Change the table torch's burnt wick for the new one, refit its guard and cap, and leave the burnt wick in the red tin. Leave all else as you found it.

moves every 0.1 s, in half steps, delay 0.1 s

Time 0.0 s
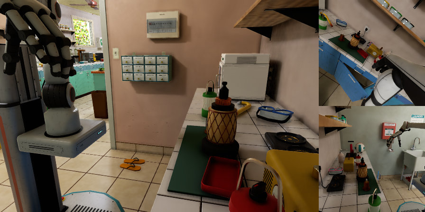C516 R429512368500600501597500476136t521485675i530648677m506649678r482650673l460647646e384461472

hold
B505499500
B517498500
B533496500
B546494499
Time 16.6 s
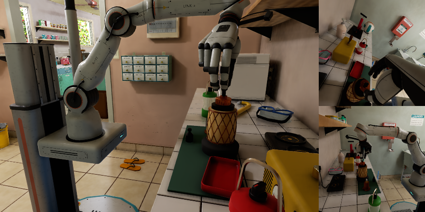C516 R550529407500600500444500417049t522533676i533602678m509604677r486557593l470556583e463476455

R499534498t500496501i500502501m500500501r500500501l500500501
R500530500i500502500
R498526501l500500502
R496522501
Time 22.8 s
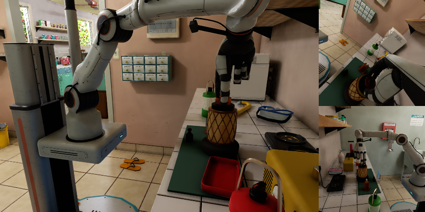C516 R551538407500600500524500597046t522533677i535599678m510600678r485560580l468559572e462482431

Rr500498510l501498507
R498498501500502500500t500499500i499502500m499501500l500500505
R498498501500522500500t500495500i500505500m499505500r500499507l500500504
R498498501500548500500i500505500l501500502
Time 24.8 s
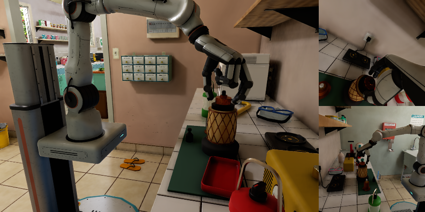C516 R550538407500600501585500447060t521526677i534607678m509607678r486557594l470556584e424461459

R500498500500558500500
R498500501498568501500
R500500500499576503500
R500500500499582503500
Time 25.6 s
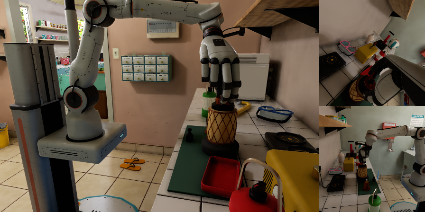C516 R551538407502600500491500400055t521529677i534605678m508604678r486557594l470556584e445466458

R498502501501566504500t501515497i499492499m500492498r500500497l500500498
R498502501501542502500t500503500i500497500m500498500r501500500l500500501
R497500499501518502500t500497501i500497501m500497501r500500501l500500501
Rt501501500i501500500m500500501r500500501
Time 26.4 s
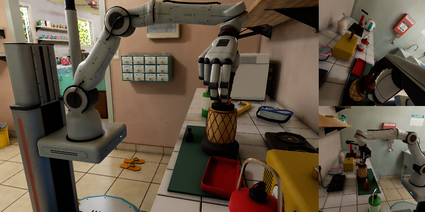C516 R551538407500600500444500417039t522537676i533597677m509597677r486557591l470556582e463475455

Ri498484496m499485495r500500496
Rr500501496l500501497
Rr500501496l500501497
hold
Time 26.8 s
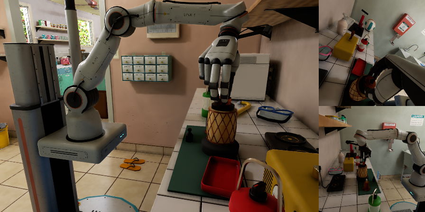C516 R551538407500600500444500417038t522537676i533597677m508596677r486557587l470557578e463475455

Rr499501496l500501497
hold
R497498499500486500500t502529492i499487497m500488496r499501497l500501497
R497498499500466500500t501526493i499488498m500489497r500502498l500501498
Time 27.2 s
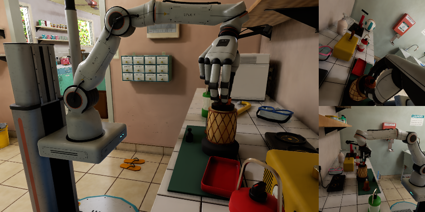C516 R551538407500600500444500417038t522537676i533597677m508596677r486558582l469559574e463475455

R497498499498448501500t501523494i499490498m500490497
R497498499497434499500t501521495m500491497r500502499
R497498499499428498500t501521495i499491498
R496498500499426498500t501520495i499492498m500492497
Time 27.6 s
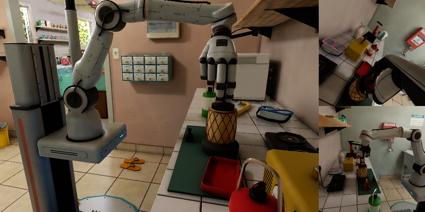C516 R551538407499600500478500402039t521537676i534597678m508596677r486560580l469560572e451469457

R497498499499426498500
R497498499499426498500t501519495
R497498499499426496500
R497498499499424496500
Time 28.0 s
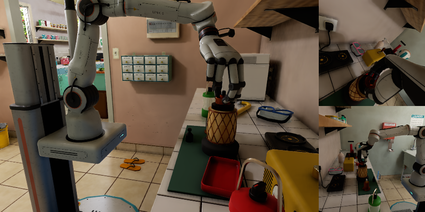C516 R551538407498600500534501406039t521536676i534597677m508596677r486561579l469560572e435463458

R497498499499432496500m500493498
R497498497501440497500
R497498497501444497500t501518496
R499498496501448497500
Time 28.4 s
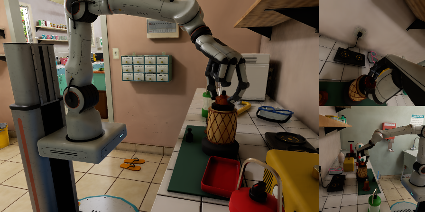C516 R550538407499600500577501436039t521537676i534597677m508597677r486561579l469560572e425461459

R499498496499450498500
R499498496499450498500
R499498498501450497500
R499498498501450497500
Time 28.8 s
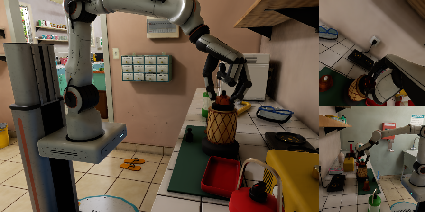C516 R550538407499600499596501470039t522536676i534597677m508597677r486561579l469560572e425461458

R499498496502448499500
R499498496502444499500
R499500498502440499500
R499500498500434500500
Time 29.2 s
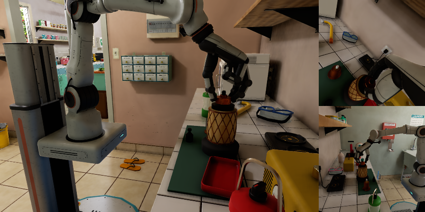C516 R550538407500600499599500510039t522536676i534597677m508597677r486561579l469560572e430463453

R501500497501428502500
R501500497503426501500
R499500498503426501500
R499500498501426502500
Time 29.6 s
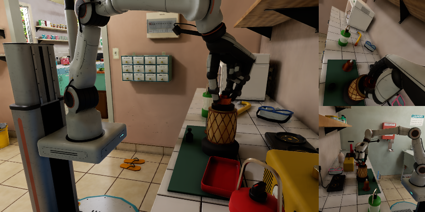C516 R550538407500600499580500560039t522536676i534597677m508597678r486561579l469560572e442467443

R500500500501426502500
R500500500501434504500
R500500500501446504500t500516496i499493498
R500500500501468504500t500507499i499497500m500497499
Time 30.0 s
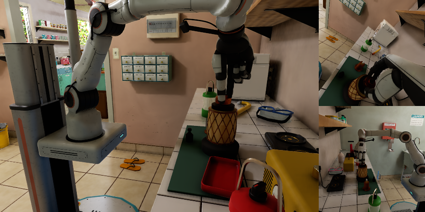C516 R551538407502600499543500590039t522537676i534597677m508597678r486561579l469560572e457477433

R500500500501488504500t500499500i500500501m500501500
Ri500501500
Rt499498500i500501500m500501500
Rt499498500i500502499m500502500
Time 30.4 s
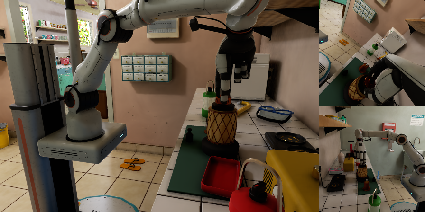C516 R551538407500600500524500597042t523535676i534599678m508598678r486561579l469560572e462482431

R498500501500500500500
hold
Rt500498500i500501500m500501500r500499502l500499502
R496498501500518500500t500493500i500506501m500507500r500499505l501498505
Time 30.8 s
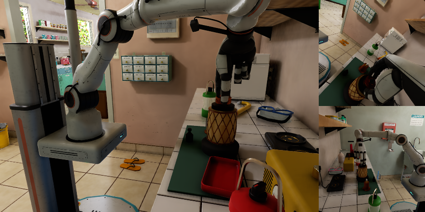C516 R551538407500600500524500597046t522533676i534601677m508600678r486561579l469560572e462482431

R497498503500542500500t499493500r500498505l502496506
R496496501499564498500r500498509l500499505
R498496501499578498500l500500505
R496494501500582496500m501500500r499501505l500500504
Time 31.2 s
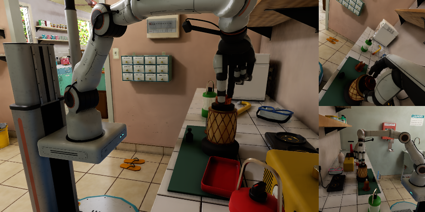C516 R551538407499600500550501586059t521527676i534606678m508607678r486558586l469556578e454475435

R496496501500580494500r500500503
R498496501499580496500r500500502l501500502
R498496501499572496500r500499502l501500502
R498494501499564496500
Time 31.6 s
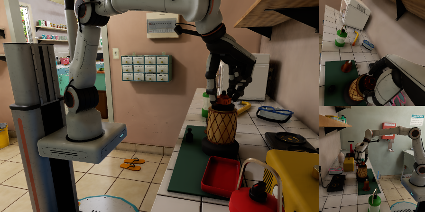C516 R551538407498600501591501541060t521526676i534606678m509607678r486558592l469556583e439466446

R496496501497562497500l500499501
R499496503497558497500
R499496503497554497500
R499496503497550499500
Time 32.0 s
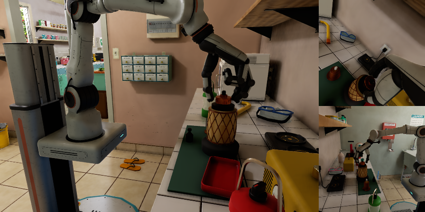C516 R551538407499600501600501495060t521526676i534606678m509607678r486557594l469556584e429462455

R499498503499548498500
R498498501499550498500
R498498501498552501500
R499498503498550501500
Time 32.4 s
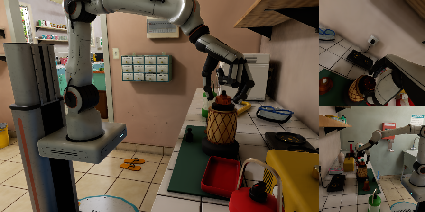C516 R551538407500600501590500457060t521526676i534606678m509607678r486557594l469555584e424461458

R501498502498550501500
R498498501498556501500
R500500500500566500500
R500498500500572500500
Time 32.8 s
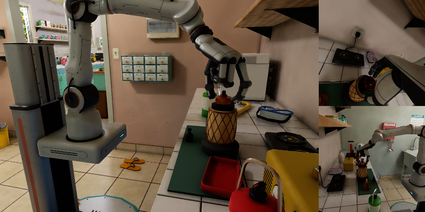C516 R550538407500600501566500425060t521526676i534606678m509607678r486557594l469555584e426461459

R500500500499580503500
R500500500499588503500t500501500i500498500m500498500
R500500500501588504500i500499500m500499500l501500500
R500500500501586504500t500507499i499496499m500497499r500500499l501500499
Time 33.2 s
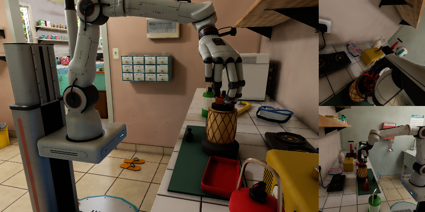C516 R551538407502600500511500401059t521526676i534606678m509606678r486557594l469555584e439464458

R498502501501580504500t500504500i500497500m500497500r500500501l501500500
R498502501501570504500t500505500i500497500m500497500r500500499
R498502501501548502500t500499501i500499501m500499501r500500501
R498502501501522502500t500503500i500495500m500496500
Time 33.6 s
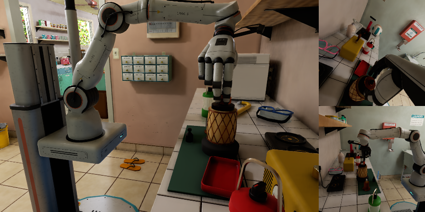C516 R551537407501600500452500412050t521531676i534602678m509603678r486557594l470555584e459473456

Rt500503500i500494500m500495500
Rt500504500i500494500m500495500
Rt500504500i500499500m500495500
Rt500502499i500497499m500498499r500500499
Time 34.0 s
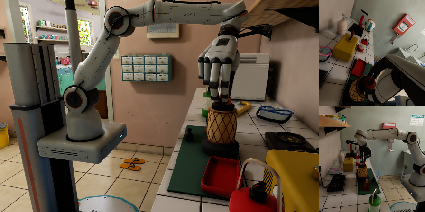C516 R551538407500600500444500417043t522534676i534598678m509599678r486557594l470555584e462475455

Rt500510498i499494498m499496498r500501496l500500498
Rt501517496i499490498m499492497r500500496l501500496
Rt501519496i499490498m500491497r500500496l501501496
Ri499489498r500500496l501501496
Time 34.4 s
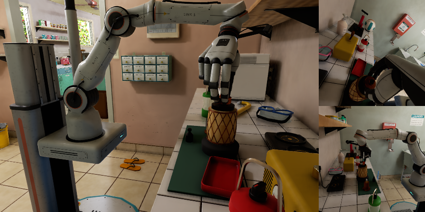C516 R551538407500600500444500417040t521536676i534596678m508597677r486557590l470556581e463475455

Rr500500496l501501496
Rt502518496i498489497m500491497r500501496
Rr500501496l500501497
R498498501500490500500
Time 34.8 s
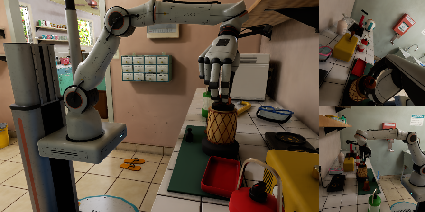C516 R551538407500600500444500417039t521536676i534596678m509597677r486557586l470557577e462475455

R498498501500472500500r499501496l500501497
R498496501500452500500
R498496501498436501500r499501497l500501498
R498496501497428499500
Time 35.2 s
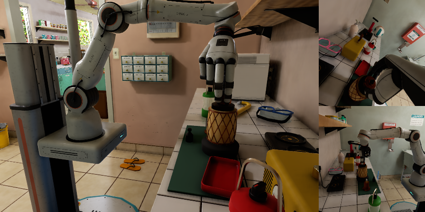C516 R551538407499600501468500405039t521536676i534596678m509597677r486558581l469558574e456472456

R498496501499426498500t503519496r500502499l500501499
R498496501499424498500
R498496501499424496500
R496496501499424496500
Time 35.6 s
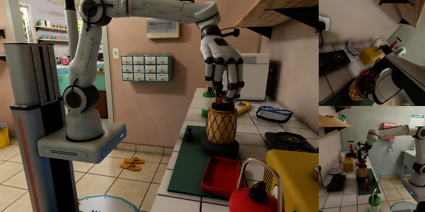C516 R551538407498600501525501403039t521536676i534596678m509597677r486560580l469559573e440464458

R496496500499426496500
R497496499499432496500
R497496499499440496500
R497496499501444497500
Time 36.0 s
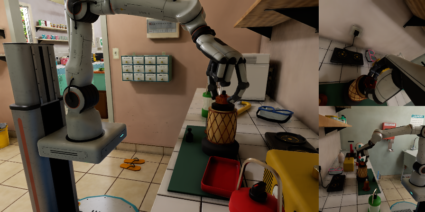C516 R551538407498600500571501430039t521536676i534596678m509597677r486560580l469559573e427462459

R497496499501448497500
R497496499500450496500
R497496499499450496500
R499496498499450498500
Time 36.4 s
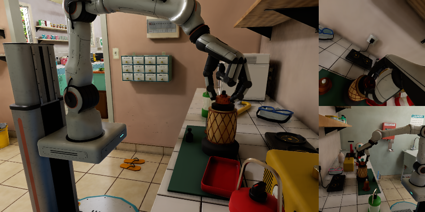C516 R551538407499600500591501459039t522536676i534596678m509597677r486560580l469559573e425461458

R499496498502450499500
R497496499502450499500
R497496499501444497500
R497498499502440499500
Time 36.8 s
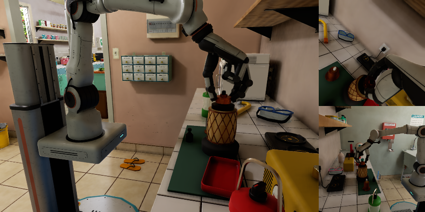C516 R551538407499600499600501502039t522536676i534596678m509597677r486560580l469559573e428462455

R497498499502436499500
R499498498502430499500
R499498498503426501500
R497498499503426501500
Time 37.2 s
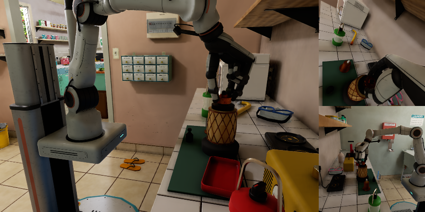C516 R551538407500600499586501551039t522536676i534596678m509596677r486560580l469559573e438465447

R497498499503424501500
R497498499503424503500
R497498499503434503500
R498498501501444504500
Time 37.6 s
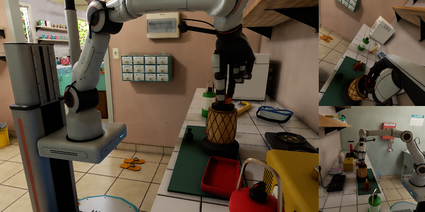C516 R551538407501600499545500589039t522536676i534596678m509596677r486560580l469559573e453474436

R498498501501462504500t500509498i499494499m500496499
Rt501500500i500499500m500499500
Rt500499500i500501500m500501500
Rt500499500i500501500m500501500
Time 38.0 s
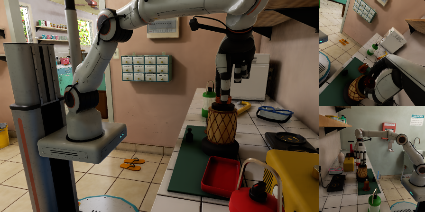C516 R551537407500600499524500597041t522535676i534597678m509597678r486560580l469559573e462481431

Rt500498500i500502500m500502500
Rt500498500i500502500m500502500
Rt500498500i500502500m500502500
hold
R498498501499512498500t500495500i500505500m500505500r500498505l500500503
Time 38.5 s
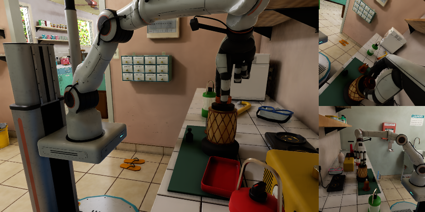C516 R551537407500600500525500597047t522532677i534600678m509601678r486560580l469559573e462482431

R498498501499536498500t499494500i500506500m500506500l501497507
R496496501500560500500r500496506l500498504
R496496501501574497500r500499508l501498506
R498496501500582496500i499501500l501499506
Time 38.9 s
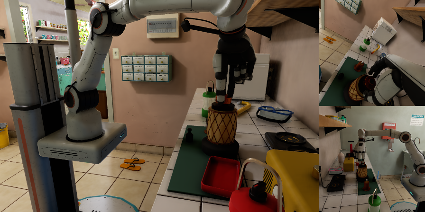C516 R551538407498600500554501584058t521527677i534606678m509606678r486557587l469557578e455476434

R498496501499582496500r500501505l501499505
R496496501499580496500r500500503
R496496501499574496500l501500501
R496496501499566496500
